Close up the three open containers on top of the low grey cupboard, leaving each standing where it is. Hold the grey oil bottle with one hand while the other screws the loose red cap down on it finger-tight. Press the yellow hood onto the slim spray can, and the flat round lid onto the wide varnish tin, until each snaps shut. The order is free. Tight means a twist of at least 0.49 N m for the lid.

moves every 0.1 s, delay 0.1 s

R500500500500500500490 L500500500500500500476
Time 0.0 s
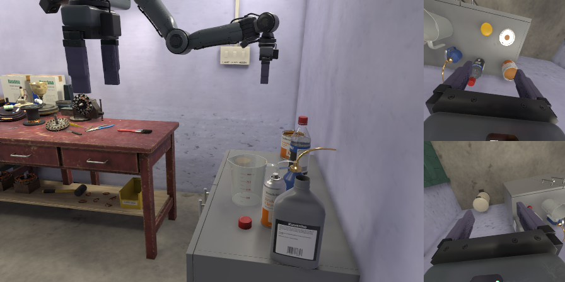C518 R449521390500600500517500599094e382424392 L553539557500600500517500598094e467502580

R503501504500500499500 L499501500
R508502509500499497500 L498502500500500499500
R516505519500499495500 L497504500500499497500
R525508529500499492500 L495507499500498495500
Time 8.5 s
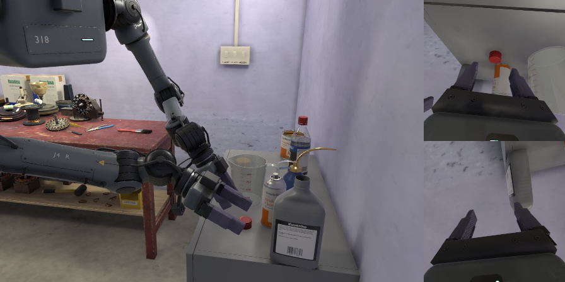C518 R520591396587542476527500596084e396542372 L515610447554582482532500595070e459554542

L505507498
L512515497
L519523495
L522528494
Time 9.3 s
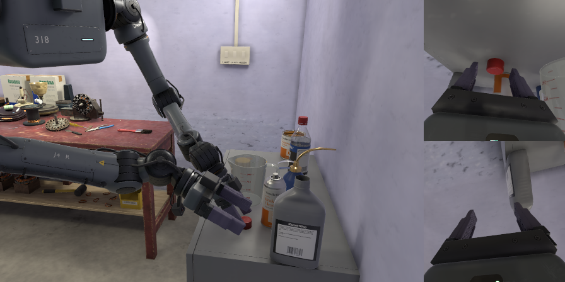C518 R520591396587542476527500596084e396542372 L526626444554582482531500595070e459556532

hold
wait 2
L500501500500500500460
L500501500500500500460
L500501500500500500460
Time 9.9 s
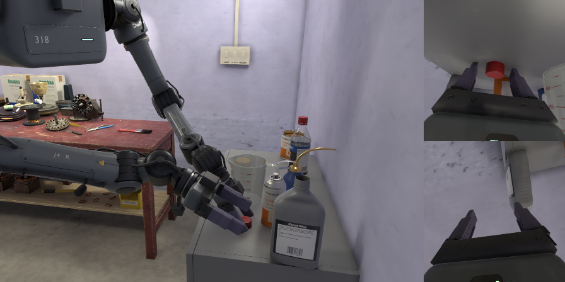C518 R520592396587542476527500596084e396542372 L527627443554582482532500595070e459556531

hold
L500501501501500500470
hold
L501501501
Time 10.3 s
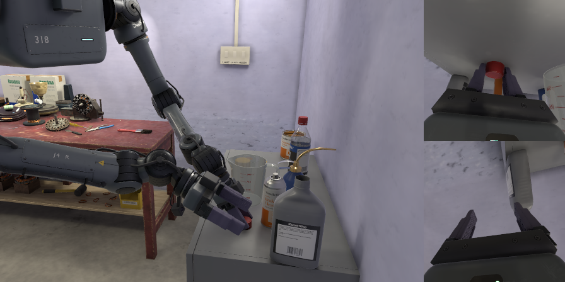C518 R520592396587542476527500596084e396542372 L527627443554582482532500595039e459556531

hold
hold
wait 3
L500496500
L500488500
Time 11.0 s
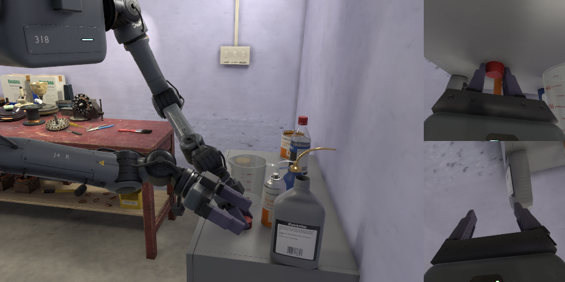C518 R520592396587542476527500596084e396542372 L527627444554582482532500595038e459556531

L500476500
L500466500
L501459500
L501456499
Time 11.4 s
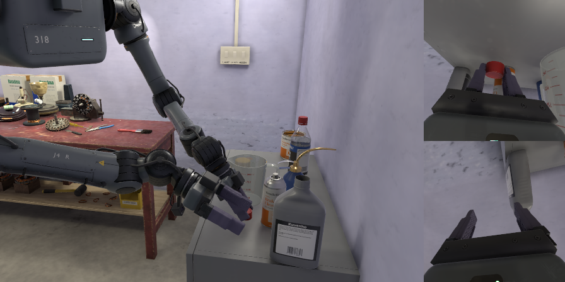C518 R520592396587542476527500596084e396542372 L527615444554582482532500595038e460555535

R501500500 L502454497500499500500
R502501502 L504454495500497500500
R504501505 L509456489500494500500
R505501507 L514459482500491499500
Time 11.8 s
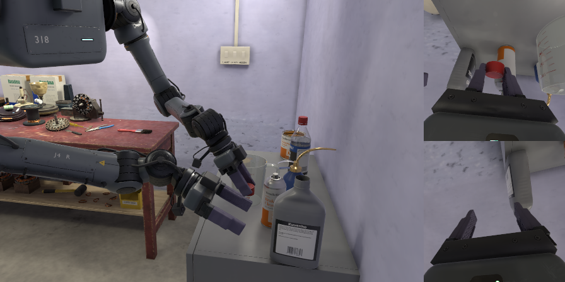C518 R521592397587542476527500596084e397543373 L528595442555582484529500596038e462554532

R507501509 L517461477500488500500
R508502511 L520463475500487500500
R509502513 L521466473500487500500
R510503515 L522469472500487500500
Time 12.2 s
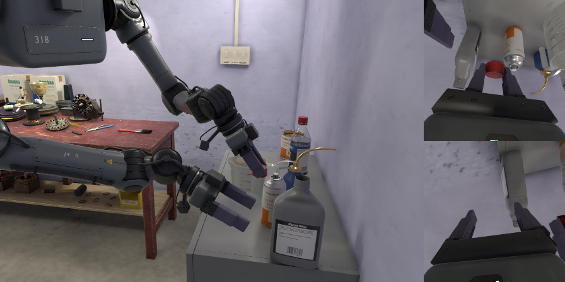C518 R524593401587542476527500596084e400544377 L536578432557582493511500599038e475547516

R512504517 L523473469500487500500
R514505519 L525476468500487500500
R514505520 L525479468500487499500
R512504518e515499518 L523481470500488499500
